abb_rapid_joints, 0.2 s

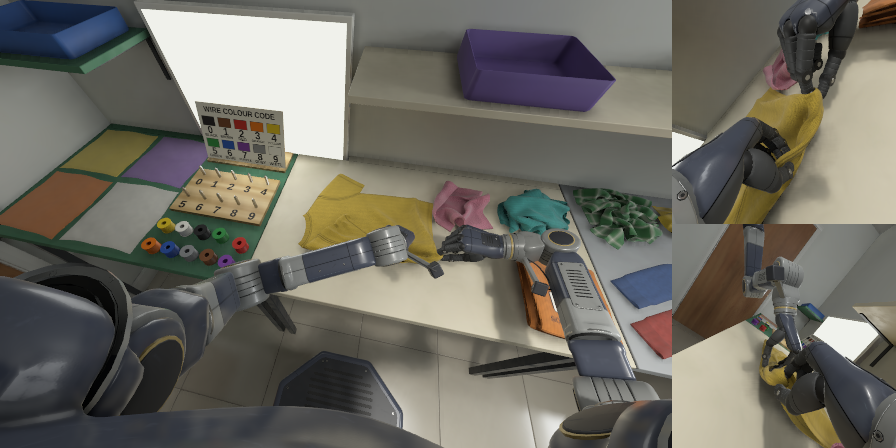R joints 62 44 -70 62 113 -91 -98, 455 -201 830, 2 57 -82, 3 82 57, 0, tips 16 40 122, 17 56 123, 7 45 63, -10 43 56, -22 42 51. L joints 3 35 -68 87 7 -74 46, 453 -92 794, 0 0 -100, -93 38 0, 10, tips 16 -38 122, 21 -62 124, 4 -64 125, -12 -62 121, -28 -64 109. Torso joints 560. Base. Head 11 55. Camera 104 13 1410, 56 11 -82, 20 -98 0
T_ROB_R: MoveAbsJ [61.7,43.9,-69.6,61.8,112.7,-90.6,-97.9], vmax, fine, tool0;
T_ROB_R: g_MoveTo 0.0;
T_ROB_R: Set_thumb [16.5,40.5,121.9];
T_ROB_R: Set_index [16.6,56.2,123.4];
T_ROB_R: Set_middle [6.9,44.6,63.0];
T_ROB_R: Set_ring [-10.2,43.2,56.1];
T_ROB_R: Set_little [-22.0,41.8,51.1];
T_ROB_L: MoveAbsJ [3.3,35.5,-67.9,87.4,6.6,-74.1,46.2], vmax, fine, tool0;
T_ROB_L: g_MoveTo 9.8;
T_ROB_L: Set_thumb [15.9,-37.9,122.0];
T_ROB_L: Set_index [20.7,-61.9,124.1];
T_ROB_L: Set_middle [4.2,-63.5,124.6];
T_ROB_L: Set_ring [-12.3,-62.2,121.5];
T_ROB_L: Set_little [-27.6,-64.3,109.0];
Set_torso [559.9];
Set_base [0.0,0.0,0.0];
Set_head [11.3,54.9];

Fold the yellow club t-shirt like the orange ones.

T_ROB_R: Set_thumb [16.1,46.0,119.9];
T_ROB_R: Set_index [16.7,50.4,121.3];
T_ROB_R: Set_middle [6.9,44.6,62.9];
T_ROB_R: Set_ring [-10.5,43.0,55.9];
T_ROB_R: Set_little [-21.4,41.1,51.6];
T_ROB_L: g_MoveTo 7.5;
T_ROB_L: Set_thumb [15.9,-39.0,121.7];
T_ROB_L: Set_index [20.7,-60.9,125.0];
T_ROB_L: Set_middle [4.2,-61.7,124.6];
T_ROB_L: Set_ring [-12.3,-59.6,121.5];
T_ROB_L: Set_little [-27.5,-61.6,109.0];
Set_base [0.0,0.1,0.0];
